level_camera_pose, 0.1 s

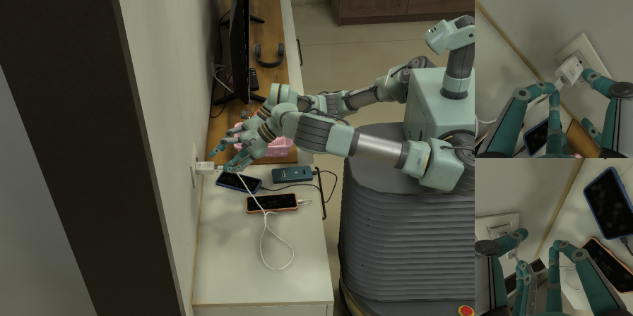R -73 1110 1373, -61 71 -35, 78 61 -13, 29, tips 0 -54 147, 6 3 150, -6 3 150. L -104 1071 1279, -79 59 -17, -62 -77 16, 33, tips 0 58 147, 8 -3 145, -7 -3 145. Base. Camera 1280, -4 63 77, 100 7 0
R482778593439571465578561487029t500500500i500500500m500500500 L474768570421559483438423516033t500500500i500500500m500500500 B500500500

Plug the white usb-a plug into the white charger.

R482778593439571465578561487014i493499496m507498497 L473768570421559483439423516032i484502492m514504493
